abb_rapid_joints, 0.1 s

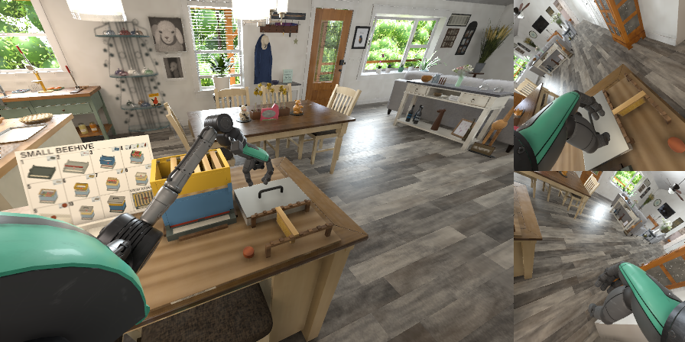R joints 64 101 -30 117 97 -83 22, 366 -405 1350, 0 0 -100, 100 -1 0, 34, tips 15 22 124, 21 72 125, 4 72 125, -13 72 122, -27 74 109. L joints 36 37 -4 89 58 -90 -28, 535 322 1129, -1 0 -100, -80 61 0, 32, tips 15 -23 124, 23 -70 126, 6 -70 126, -10 -40 66, -21 -39 60. Torso joints 421. Base. Head 31 32. Camera 79 47 1502, 72 44 -53, 52 -85 0
T_ROB_R: MoveAbsJ [63.8,100.7,-30.4,116.8,97.0,-82.7,21.6], vmax, fine, tool0;
T_ROB_R: g_MoveTo 34.4;
T_ROB_R: Set_thumb [15.0,22.4,124.4];
T_ROB_R: Set_index [20.8,71.7,125.4];
T_ROB_R: Set_middle [4.4,71.8,125.3];
T_ROB_R: Set_ring [-12.7,72.0,121.9];
T_ROB_R: Set_little [-27.3,73.9,109.0];
T_ROB_L: MoveAbsJ [35.5,36.8,-4.0,88.9,58.5,-90.3,-28.4], vmax, fine, tool0;
T_ROB_L: g_MoveTo 31.8;
T_ROB_L: Set_thumb [14.6,-23.1,124.5];
T_ROB_L: Set_index [23.4,-69.8,125.5];
T_ROB_L: Set_middle [6.3,-69.9,125.8];
T_ROB_L: Set_ring [-9.6,-39.8,66.1];
T_ROB_L: Set_little [-21.4,-39.0,59.5];
Set_torso [421.0];
Set_base [0.0,0.0,0.0];
Set_head [31.3,31.9];

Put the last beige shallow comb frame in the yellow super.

T_ROB_R: g_MoveTo 34.2;
T_ROB_R: Set_thumb [15.2,22.4,124.4];
T_ROB_R: Set_middle [4.4,71.4,125.3];
T_ROB_R: Set_ring [-12.7,71.2,121.9];
T_ROB_R: Set_little [-27.3,74.0,109.0];
T_ROB_L: MoveAbsJ [33.3,33.2,-7.3,88.5,54.8,-85.2,-27.5], vmax, fine, tool0;
T_ROB_L: g_MoveTo 31.7;
T_ROB_L: Set_thumb [14.7,-23.1,124.5];
T_ROB_L: Set_index [23.4,-69.9,125.5];
T_ROB_L: Set_little [-20.8,-39.4,58.7];
Set_base [-0.1,0.1,0.0];
Set_head [31.2,31.9];
